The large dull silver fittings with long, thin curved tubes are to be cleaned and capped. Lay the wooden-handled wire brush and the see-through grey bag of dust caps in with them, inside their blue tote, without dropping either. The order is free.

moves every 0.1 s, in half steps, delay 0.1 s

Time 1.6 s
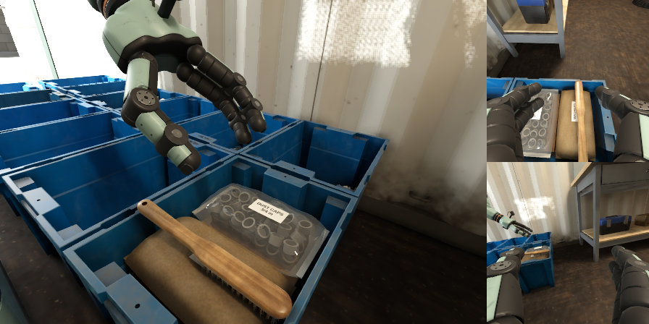C528 R458513178572511568566519427152t500408677i515590678m485590678e358432138 L492527315559570461448497415096t500562677i515443678m485443678e455393370

L467534490524502531500t500497499
L466530489524504531500t500495500i500502500m500502500
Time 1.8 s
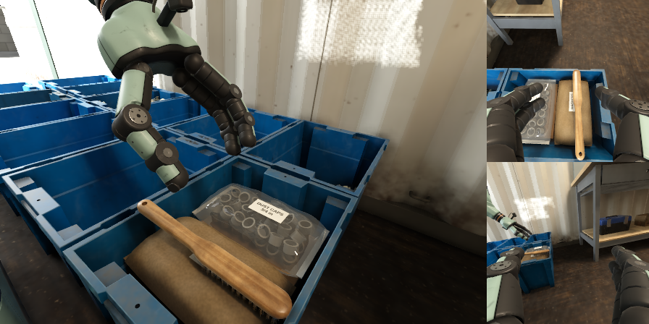C528 R458513178572511568566519427152t500408677i515590678m485590678e358432138 L489531314551579466447498415093t500561677i515446678m485446678e458391364

L466528489521504529500t500496500i500499500m500499500
L473522489517502524500
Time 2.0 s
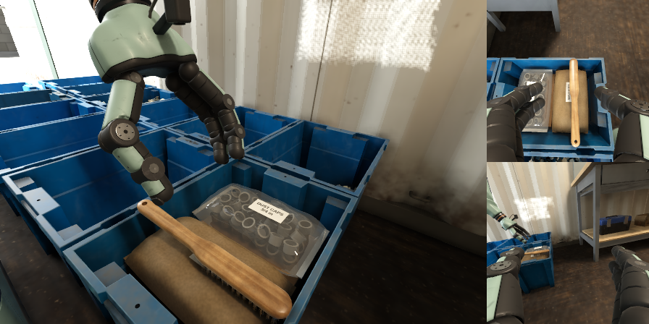C528 R458513178572511568566519427152t500408677i515590678m485590678e358432138 L485534313541587472446499416092t500559676i515445678m485445678e460388356

L482516494512500514500
L491508498507500508500
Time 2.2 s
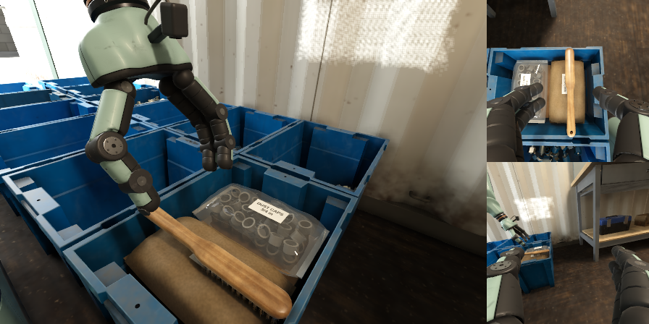C528 R458513178572511568566519427152t500408677i515590678m485590678e357432138 L481537312533592477445499416090t500557677i515445678m485445678e462387350

hold
L500500500
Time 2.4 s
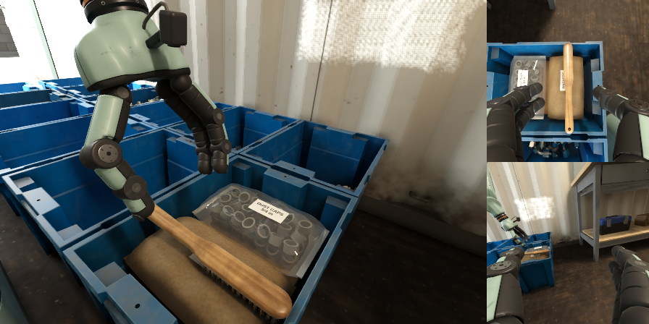C528 R458513178572511568566519427152t500408677i515590678m485590678e358432138 L480538312531593480445500416090t500557677i515445678m485445678e463387347

hold
hold
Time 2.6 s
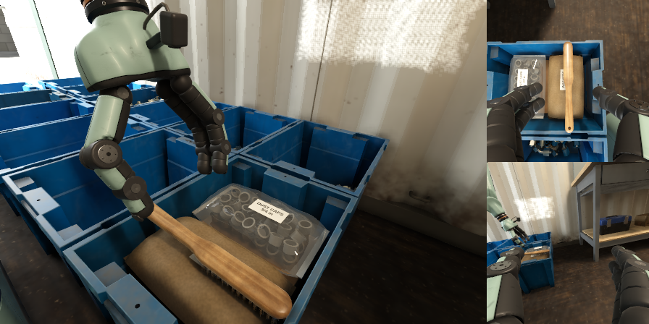C528 R458513178572511568566519427152t500408677i515590678m485590678e358432138 L480538312530593480445500416090t500557677i515445678m485445678e463387346

L502510497500502500500t500498500i500502500m500502500
L508522493t500495500i500505500m500505500
L516534489500502500500
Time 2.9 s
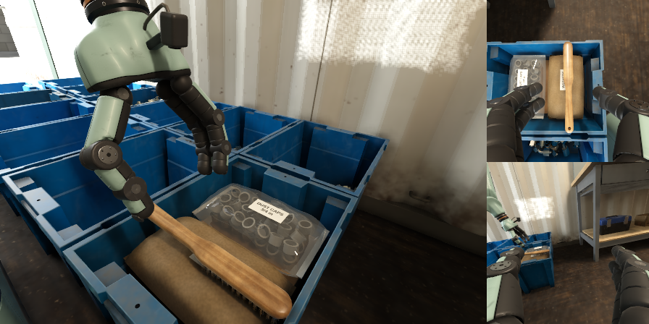C528 R458513178572511568566519427152t500408677i515590678m485590678e358432138 L480539312530593480445500417090t500557677i515445678m485445678e463387346

L520540488500502500500t500495500i500505500m500505500
L521544486500504500500t500495500i500505500m500505500
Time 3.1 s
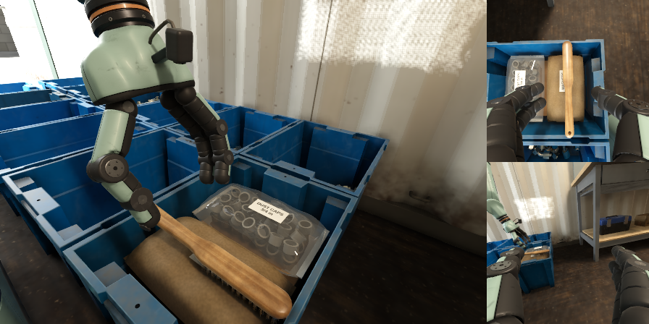C528 R458513178572511568566519427152t500408677i515590678m485590678e358432138 L482542311530593480444500417083t500553677i515448678m485448678e466391345

L519544485t500495500i500505500m500505500
L518542486500502500500t500495500i500505500m500505500
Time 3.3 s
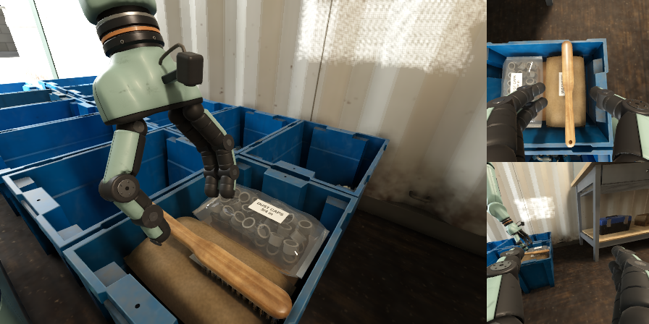C528 R458513178572511568566519427152t500408677i515590678m485590678e358432138 L484547309529593479443500418077t500551677i515451678m485451678e469396344

L517538488500502500500t500495500i500505500m500505500
L513532490t500495500i500505500m500505500
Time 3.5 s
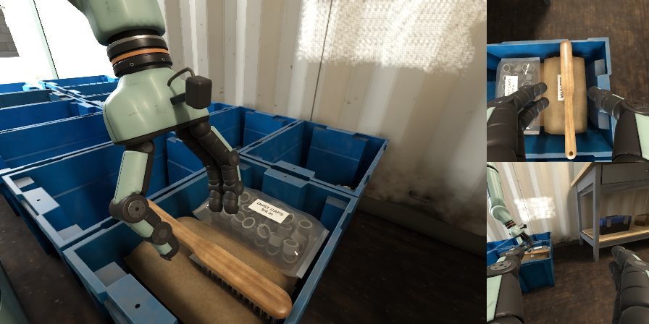C528 R458513178572511568566519427152t500408677i515590678m485590678e358432138 L486551308529593479443500418071t500548677i515454678m485454678e472400343

L511526493t500495500i500505500m500505500
L509522495501500498500t500495500i500505500m500505500
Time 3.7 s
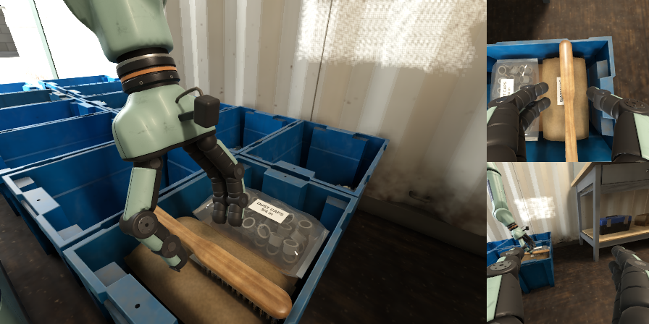C528 R458513178572511568566519427152t500408677i515590678m485590678e358432138 L487555306529593479442499418065t500544677i515457678m485457678e474404342

L506520495t500495500i500505500m500505500
L505518496t500495500i500505500m500505500
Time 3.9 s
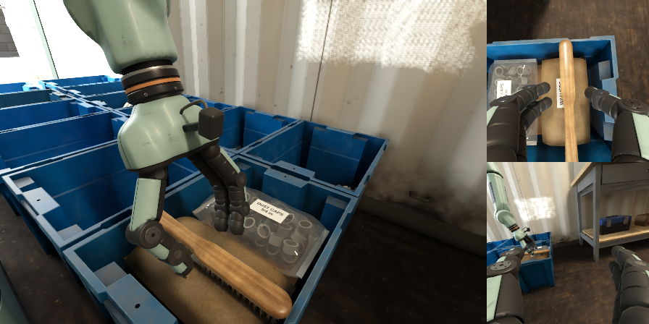C528 R458513178572511568566519427152t500408677i515590678m485590678e358432138 L488557306529593479442500418060t500541677i515459678m485459678e475406341

L504516498t500495500i500505500m500505500
L504514498t500495500i500505500m500505500
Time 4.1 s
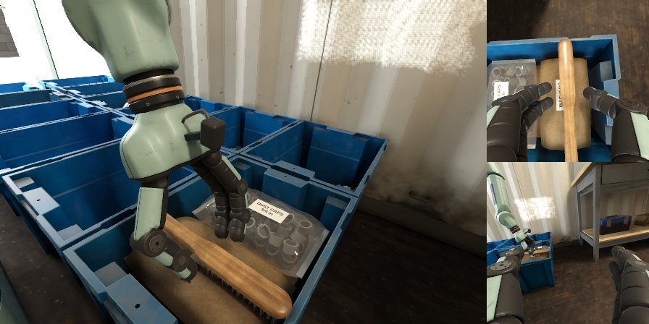C528 R458513178572511568566519427152t500408677i515590678m485590678e358432138 L489559305529593479442500419054t500538677i515462678m485462678e476408341

L504512495t500495500i500505500m500505500
L502510497t500495500i500505500m500505500
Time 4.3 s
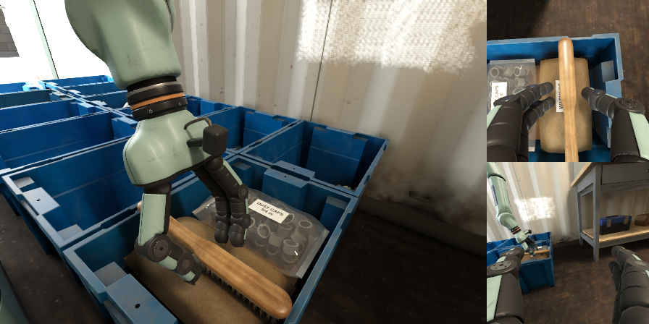C528 R458513178572511568566519427152t500408677i515590678m485590678e358432138 L489561305529593479442500419048t500535677i515465678m485465678e477410340

L504508498t500495500i500505500m500505500
L503504500t500495500i500505500m500505500
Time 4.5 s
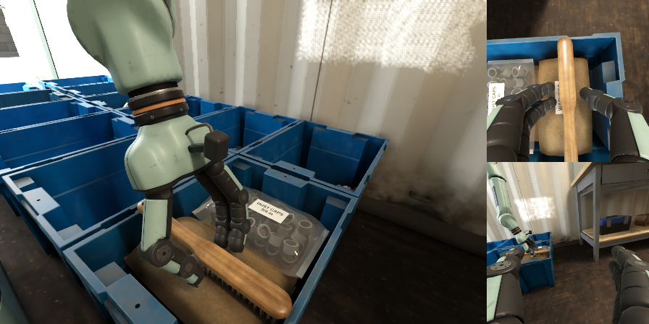C528 R458513178572511568566519427152t500408677i515590678m485590678e358432138 L490562305529593479442500419042t500532677i515468678m485468678e478411340

Lt500495500i500505500m500505500
Lt500495500i500505500m500505500
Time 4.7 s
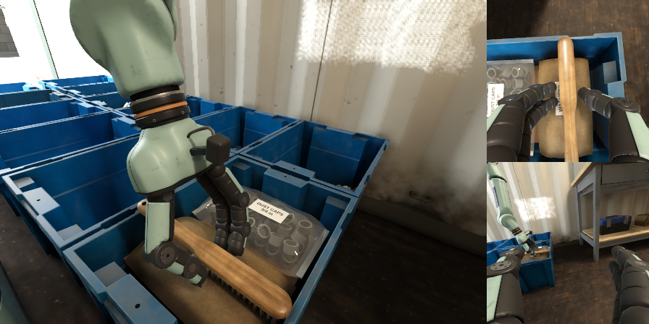C528 R458513178572511568566519427152t500408677i515590678m485590678e358432138 L490563305529593479442500418036t500529677i515471678m485471678e478412340

Lt500495500i500505500m500505500
Lt500495500i500505500m500505500
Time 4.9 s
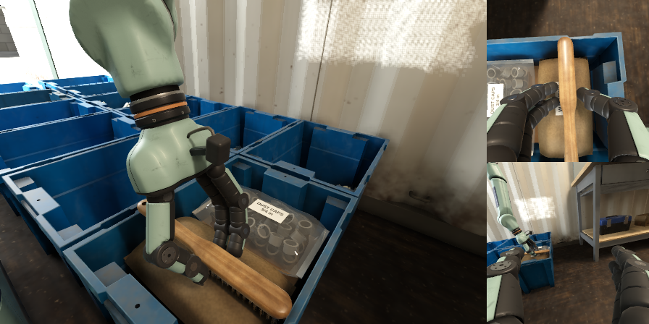C528 R458513178572511568566519427152t500408677i515590678m485590678e358432138 L490563305529593479442500418030t500526677i515474678m485474678e478412340

Lt500501500i500501500m500505500
Lt500497499i500503499m500502499
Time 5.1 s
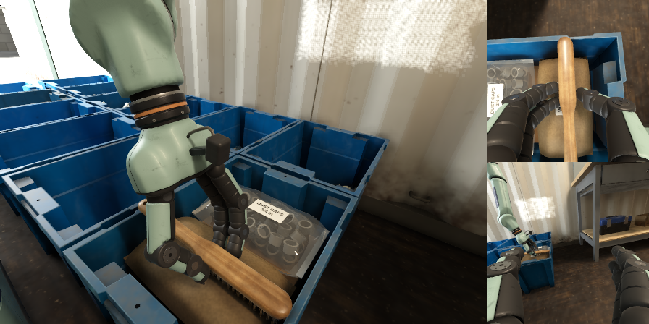C528 R458513178572511568566519427152t500408677i515590678m485590678e358432138 L490563305529593479442500418026t500525677i515476679m485477679e478412340

Lt500491497i500507498m500505498
Lt500484495i500511497m500508497
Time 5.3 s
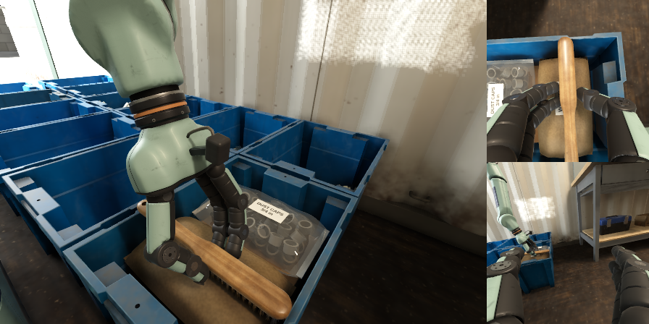C528 R458513178572511568566519427152t500408677i515590678m485590678e358432138 L490563305529593479442500418026t500525677i515476678m485478678e478412340

Lt500484494i500512496m500510496
Li500513496m500511496
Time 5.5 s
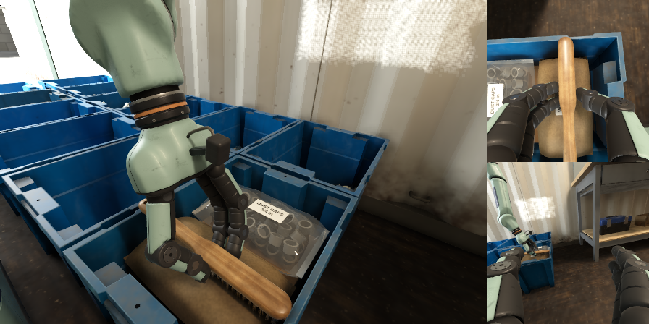C528 R458513178572511568566519427152t500408677i515590678m485590678e358432138 L490563305529593479442500418024t500523677i515476678m485478678e478412340

L500494500
L500482500
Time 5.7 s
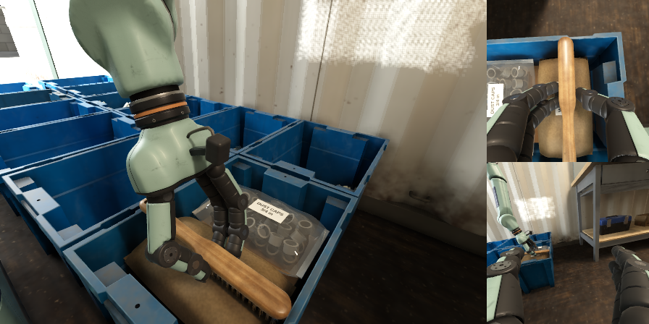C528 R458513178572511568566519427152t500408677i515590678m485590678e358432138 L490563305529593479442500418023t500523676i515476678m485478678e478412340

L499460502
L501436506
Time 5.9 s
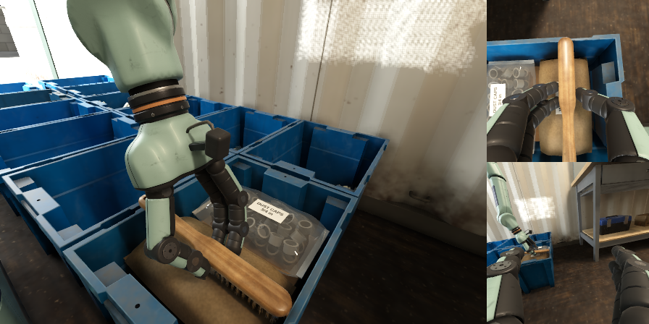C528 R458513178572511568566519427152t500408677i515590678m485590678e358432138 L490560305529593479442500419023t500523676i515476678m485478678e477410340

L499420517500494500500
L499418534500486500500
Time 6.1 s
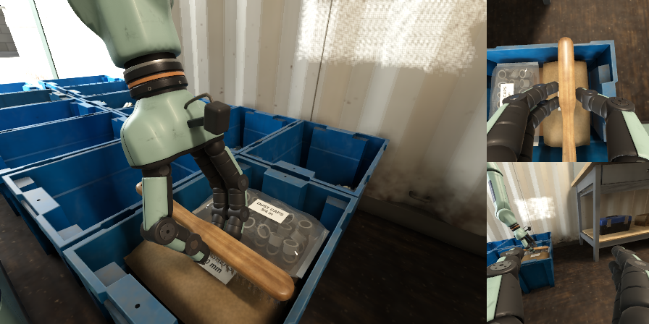C528 R458513178572511568566519427152t500408677i515590678m485590678e358432138 L490553306530593480442500418023t500523676i515476678m485478678e474404340

L497430556499478502500
L498448577499470502500
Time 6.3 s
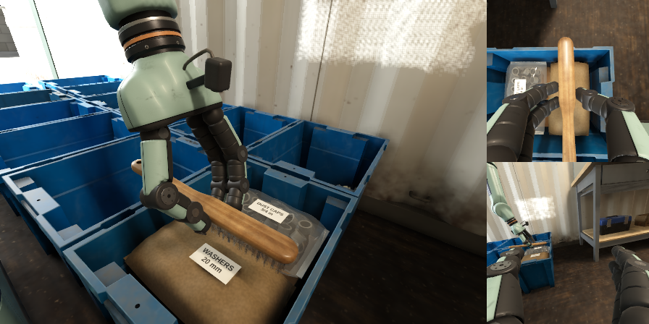C528 R458513178572511568566519427152t500408677i515590678m485590678e358432138 L490545310531593481448500415023t500523676i515476678m485478678e469395342

L497468592500466503500
L498484597502464501500
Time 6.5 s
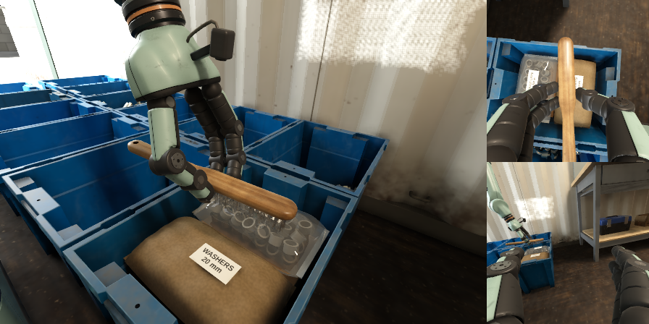C528 R458513178572511568566519427152t500408677i515590678m485590678e358432138 L489540319532593485458500409023t500523676i515476678m485478678e464389347

L498492597500462500500
L498492597500462500500
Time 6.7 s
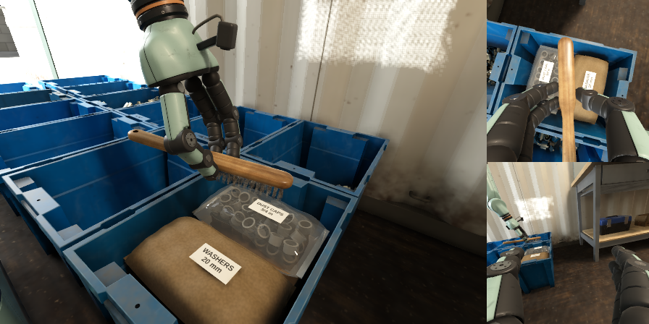C528 R458513178572511568566519427152t500408677i515590678m485590678e358432138 L489539329533594489470500405023t500523676i515476678m485478678e460386352

L498492597502462501500
L498492597500462503500
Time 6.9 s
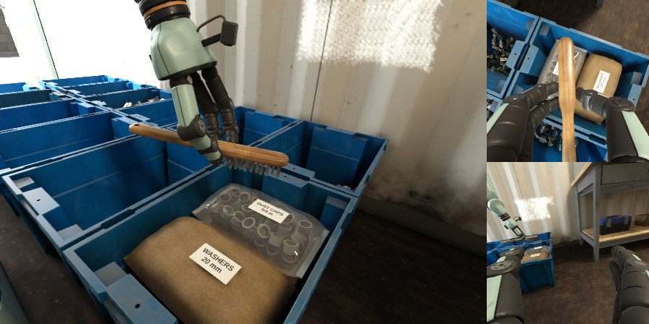C528 R458513178572511568566519427152t500408677i515590678m485590678e358432138 L489538339534594494484499401023t500523676i515476678m485478678e457386357

L498492597500462503500
L498492597502464501500
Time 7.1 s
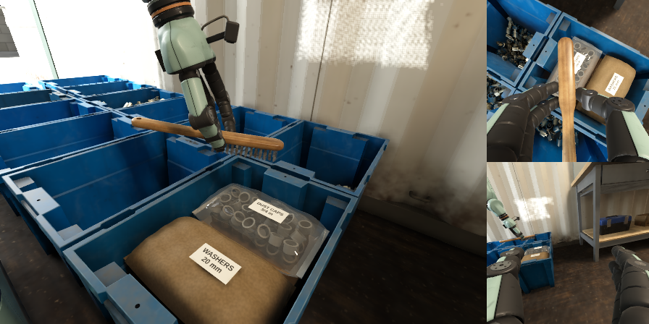C528 R458513178572511568566519427152t500408677i515590678m485590678e357432138 L489537350534594498497499400023t500523676i515476678m485478678e454384361

L499492596500464500500
L499492598500462500500
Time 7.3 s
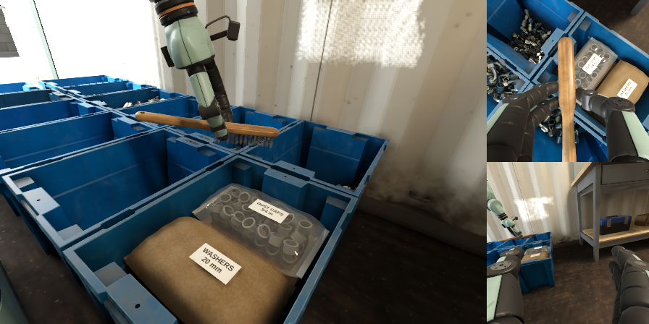C528 R458513178572511568566519427152t500408677i515590678m485590678e358432138 L488536360533594503510499401023t500523676i515476678m485478678e452383364

L498492597502462501500
L498492597502462501500
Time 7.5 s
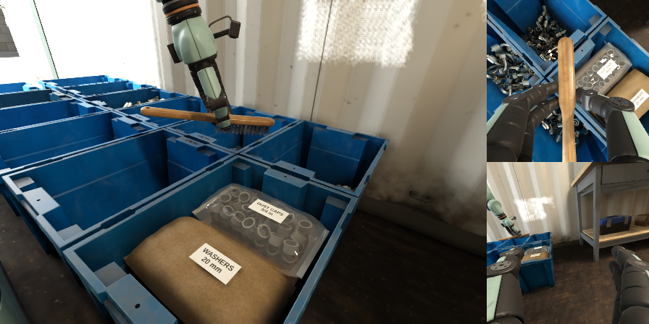C528 R458513178572511568566519427152t500408677i515590678m485590678e358432138 L488536370532594507524499403023t500523676i515476678m485478678e449383367

L499492593502464501500
L498494587502468501500
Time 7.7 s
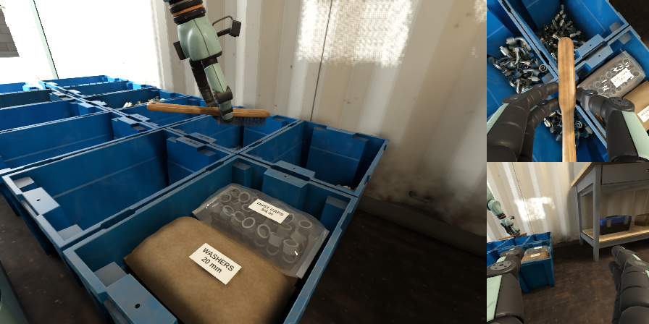C528 R458513178572511568566519427152t500408677i515590678m485590678e358432138 L488535380530595512537500407023t500523676i515476678m485478678e447383369

L500494568502474501500
L499496547500482500500
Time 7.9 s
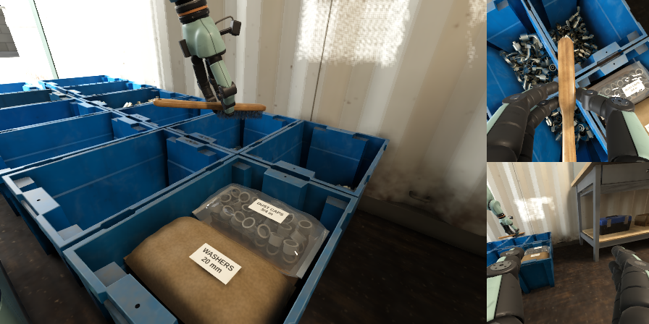C528 R458513178572511568566519427152t500408677i515590678m485590678e358432138 L488534389529595515547500412023t500523676i515476678m485478678e446383370

L499496524501490498500
L500498510
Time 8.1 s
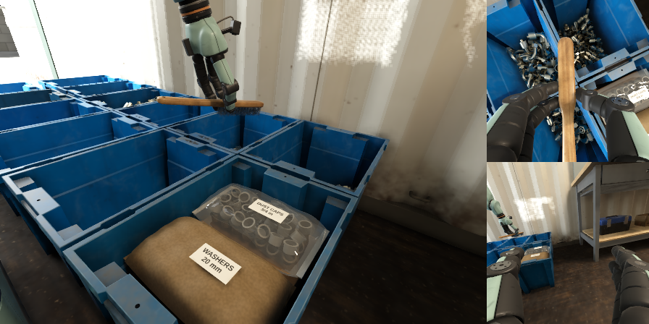C528 R458513178572511568566519427152t500408677i515590678m485590678e358432138 L488534393528595517552500415023t500523676i515476678m485478678e446383371

hold
hold
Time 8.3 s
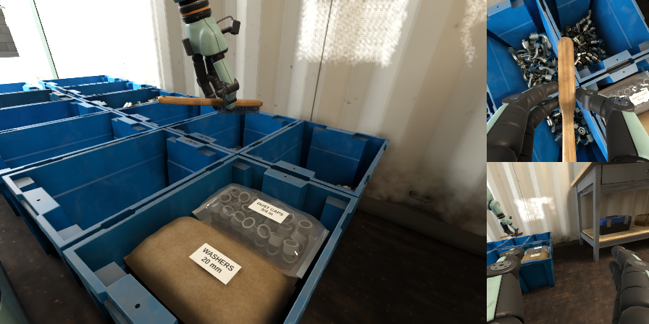C528 R458513178572511568566519427152t500408677i515590678m485590678e358432138 L488534394528594517553500415023t500523676i515476678m485478678e445383371

hold
L500502510502498501500
L500506526503496500500
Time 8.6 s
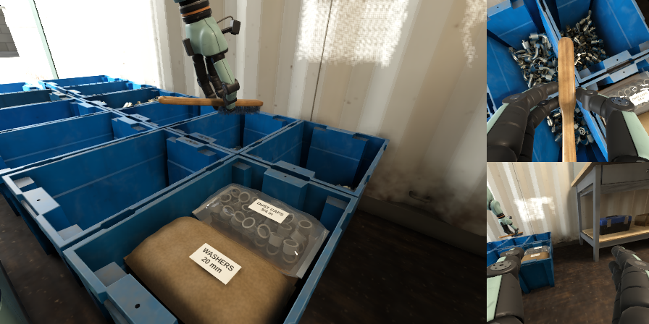C528 R458513178572511568566519427152t500408677i515590678m485590678e358432138 L488534394528594518553500415023t500523676i515476678m485478678e446383371

L503512551505492496500
L503516574508488496500
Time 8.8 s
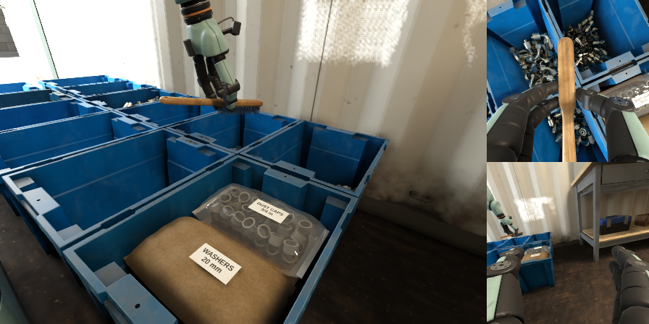C528 R458513178572511568566519427152t500408677i515590678m485590678e357432138 L488535396527594519554501416023t500523676i515476678m485478678e446384371

L506520591511484496500
L507522599512484497500
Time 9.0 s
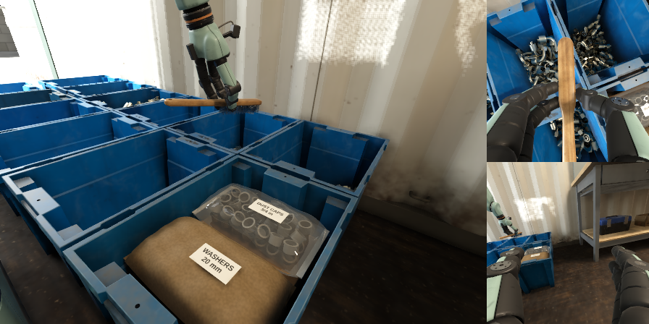C528 R458513178572511568566519427152t500408677i515590678m485590678e358432138 L488536404528593522558502418023t500523676i515476678m485478678e446387374

L506524603512484497500
L507524602514484495500e520548520
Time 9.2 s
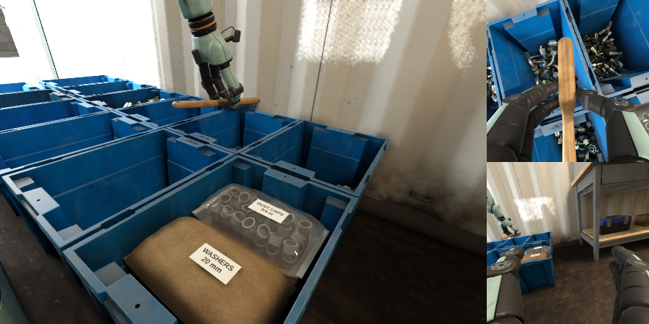C528 R458513178572511568566519427152t500408677i515590678m485590678e358432138 L489539414527592528562505422023t500523676i515476678m485478678e448391377

L506522603514482495500e519548518
L507522602512482494500e519550518
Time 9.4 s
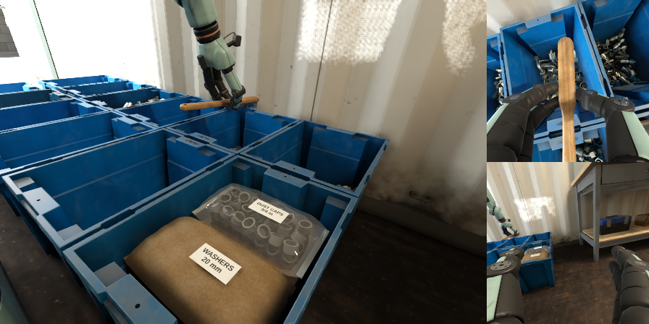C528 R458513178572511568566519427152t500408677i515590678m485590678e358432138 L490541425527590533567508426023t500523676i515476678m485478678e450395379

L506524603512482494500e518554519
L507530599514484495500e521562519
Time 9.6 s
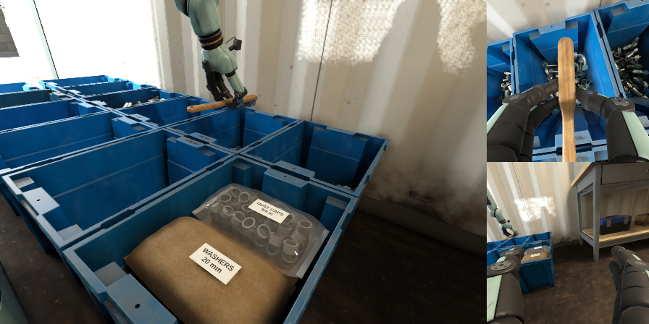C528 R458513178572511568566519427152t500408677i515590678m485590678e357432138 L490544436526589539572509431023t500523676i515476678m485478678e451401381

L504544589514486498500
L501558577513488500500
